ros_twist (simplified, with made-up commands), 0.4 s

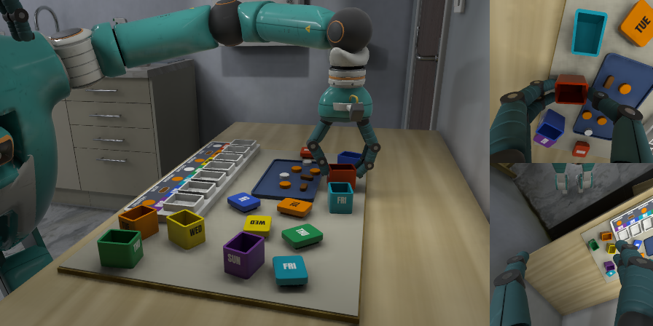R 371 -36 307, 0 0 -100, 0 100 0, 126, tips 0 -75 146, 12 74 147, -12 74 147. L 572 464 53, 0 0 -100, -76 -65 0, 41, tips 0 29 145, 12 -29 146, -12 -29 146. Base. Camera 923 -162 310, -65 69 -33, 73 68 -3

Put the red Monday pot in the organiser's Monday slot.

right_twist: {linear: {x: 0.000, y: 0.000, z: 0.000}, angular: {x: 0.00, y: 0.00, z: 0.00}}
right_gripper: {position: 0.126}
right_thumb: {thumb_x: 0.000, thumb_y: 0.000, thumb_z: 0.000}
right_index: {index_x: 0.000, index_y: 0.000, index_z: 0.000}
right_middle: {middle_x: 0.000, middle_y: 0.000, middle_z: 0.000}
left_twist: {linear: {x: -0.161, y: 0.025, z: 0.071}, angular: {x: 0.00, y: -0.02, z: -0.15}}
left_gripper: {position: 0.027}
left_thumb: {thumb_x: 0.000, thumb_y: 0.000, thumb_z: 0.000}
left_index: {index_x: 0.000, index_y: 0.000, index_z: 0.000}
left_middle: {middle_x: 0.000, middle_y: 0.000, middle_z: 0.000}
cmd_vel: {linear: {x: 0.000, y: 0.000}, angular: {z: 0.000}}
